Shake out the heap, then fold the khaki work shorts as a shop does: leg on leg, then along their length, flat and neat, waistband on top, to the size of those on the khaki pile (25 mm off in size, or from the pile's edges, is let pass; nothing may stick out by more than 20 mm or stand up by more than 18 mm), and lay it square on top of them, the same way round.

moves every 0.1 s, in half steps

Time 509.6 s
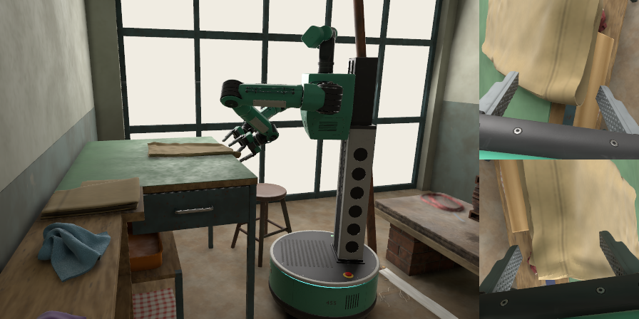C514 R484604727436554445445418484095e569552833 L493606696416554511555582516095e494524629

R471502488 L471502490
R471502490 L471500490
R477500490 L477500490
R484500495 L484500493
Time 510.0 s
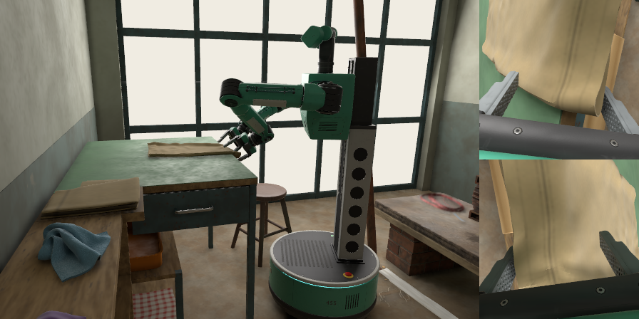C514 R478605725436554445445418484095e564553831 L487606694416554511555582516095e494523625

R494498496 L492498495
hold
hold
hold
R504500500500502500513 L504496498502500500477
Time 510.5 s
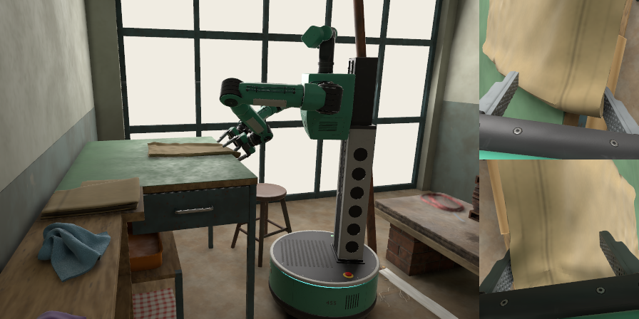C514 R478605725436554445445418484096e563553830 L486606694416554511555582516095e493522624

R506500500 L506490498
R510502501 L508486501
R510502501 L510484501500500500476
R512504501 L510484501
